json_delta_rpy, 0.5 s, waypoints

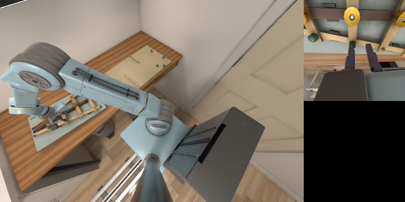R 493 390 953, 0 1 -100, 12 -99 -1, 25. Base. Camera -17 140 1545, 30 -32 -90, -72 -69 0

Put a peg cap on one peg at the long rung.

{"arm": {"position": {"x": -11.0, "y": -94.0, "z": 24.2}, "rotation": {"roll": 0.0, "pitch": -0.1, "yaw": 0.0}}}
